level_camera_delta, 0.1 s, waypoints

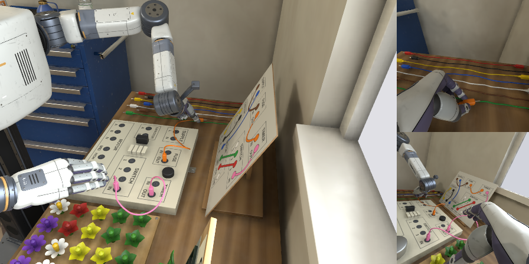R -250 474 448, 23 82 52, 83 -44 34, 96, tips 15 -12 123, 21 106 124, 4 106 125, -13 107 122, -28 104 102. L 7 632 939, 57 80 17, 30 -1 -96, 0, tips 14 -37 124, 16 -57 126, 6 -44 68, -10 -40 60, -21 -40 54. Base. Camera 661, 1 60 80, 100 -2 0

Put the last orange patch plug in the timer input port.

R499499500t500500500i500500500r500500500 L493480495496498506500t504469485i507534482m500500499r500500498l500500499 B500500500
